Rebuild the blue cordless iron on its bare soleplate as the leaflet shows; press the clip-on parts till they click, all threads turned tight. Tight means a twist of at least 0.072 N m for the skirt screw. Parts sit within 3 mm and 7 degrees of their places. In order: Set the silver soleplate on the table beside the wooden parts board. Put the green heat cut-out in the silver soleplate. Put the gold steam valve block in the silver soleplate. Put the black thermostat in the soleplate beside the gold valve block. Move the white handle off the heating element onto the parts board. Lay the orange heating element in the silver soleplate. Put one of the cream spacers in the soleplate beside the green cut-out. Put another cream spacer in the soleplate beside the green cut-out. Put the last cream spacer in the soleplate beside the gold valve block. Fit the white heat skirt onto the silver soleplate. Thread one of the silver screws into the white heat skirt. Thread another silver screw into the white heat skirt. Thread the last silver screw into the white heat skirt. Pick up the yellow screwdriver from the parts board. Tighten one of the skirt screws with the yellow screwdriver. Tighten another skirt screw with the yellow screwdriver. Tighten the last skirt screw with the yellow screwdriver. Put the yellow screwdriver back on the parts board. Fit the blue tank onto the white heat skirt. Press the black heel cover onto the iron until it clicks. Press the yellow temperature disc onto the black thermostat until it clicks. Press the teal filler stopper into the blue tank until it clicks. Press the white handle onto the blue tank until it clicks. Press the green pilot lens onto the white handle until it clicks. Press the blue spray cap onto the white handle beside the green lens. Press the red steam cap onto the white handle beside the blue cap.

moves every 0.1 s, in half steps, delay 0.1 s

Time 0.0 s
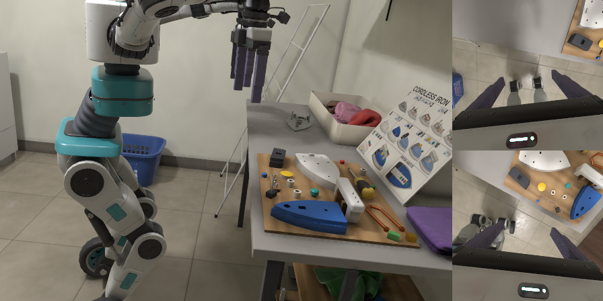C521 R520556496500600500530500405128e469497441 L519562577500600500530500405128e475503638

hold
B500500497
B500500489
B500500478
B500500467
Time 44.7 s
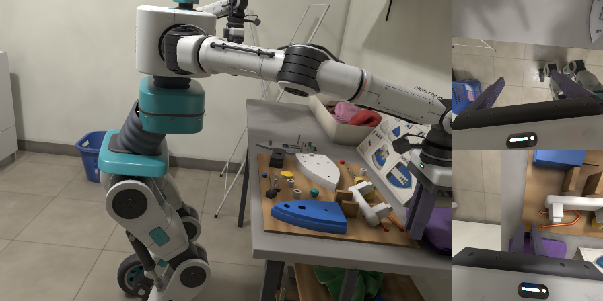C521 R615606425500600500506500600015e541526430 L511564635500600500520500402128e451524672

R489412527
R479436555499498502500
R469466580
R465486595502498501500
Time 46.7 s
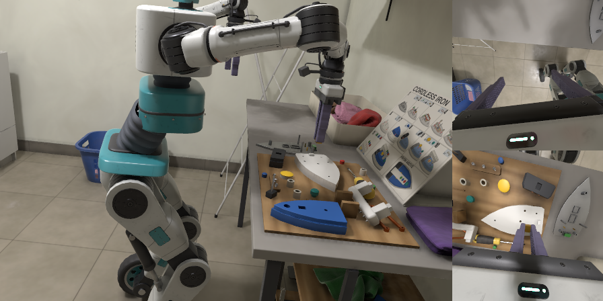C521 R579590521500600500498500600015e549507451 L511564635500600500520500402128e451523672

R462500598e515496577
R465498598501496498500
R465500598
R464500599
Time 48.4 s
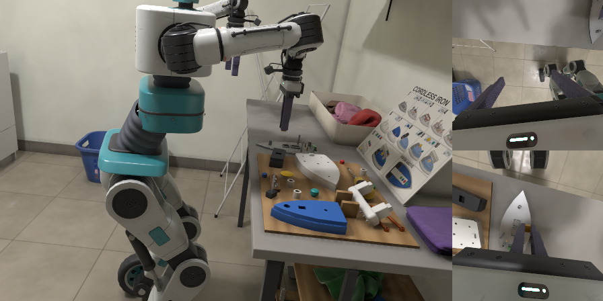C521 R562599568501600500496500600015e552513496 L512564635500600500519500402128e453523672

R501500498 B500500471
hold
hold
R499504502 B500500500
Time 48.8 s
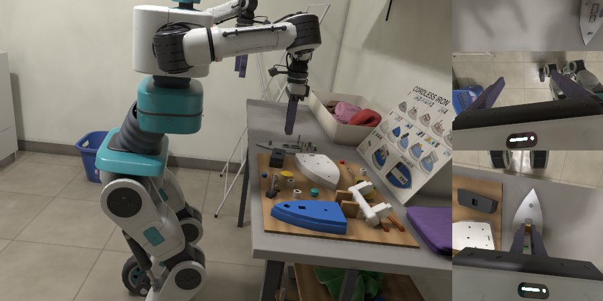C521 R565599559501600500504500600015e549513488 L520564630500600500511500401128e464523672

R500526503
R500546503
R500546503
R500536500
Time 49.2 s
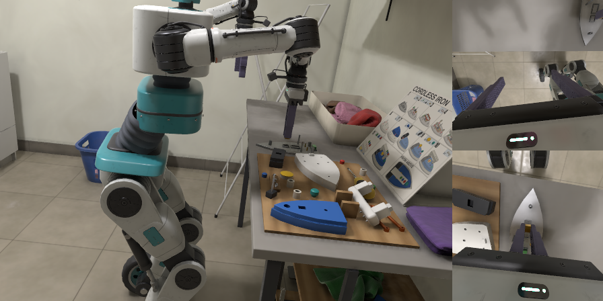C521 R564604560500600500503500600015e549516489 L520564630500600500511500401128e464523672

R500526500
R500520500
hold
hold
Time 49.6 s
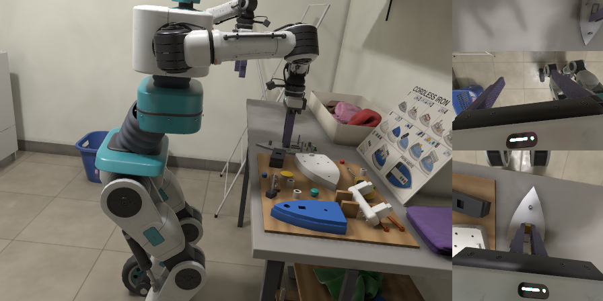C521 R564610560501600500504500600015e549519490 L520564630500600500511500401128e464523672

R500502500500500500511
hold
hold
hold
hold
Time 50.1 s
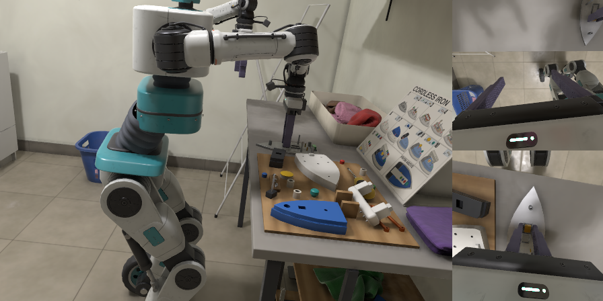C521 R564611560501600500504500600025e549519490 L520564630500600500511500401128e464523672

hold
R500472500500500500504
R498440499
R497418487500496500500
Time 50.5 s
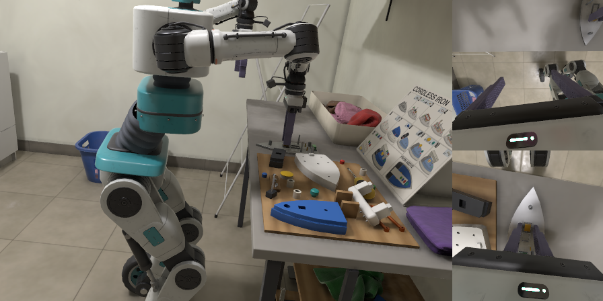C521 R564609560501600500504500600030e549518490 L520564630500600500511500401128e464523672

R493414471500492500500
R487436443500484500500
R481466415499478502500
R478488400499474502500
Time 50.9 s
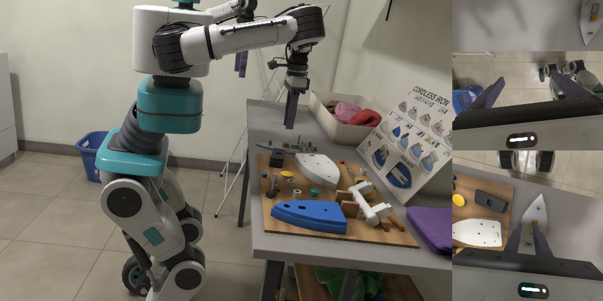C521 R563592553501600500497500600030e548508480 L520564630500600500511500401128e464523672

R475498397499472502500
R475502397499472502500
R476502396499472502500
R476502396497472503500e468498402
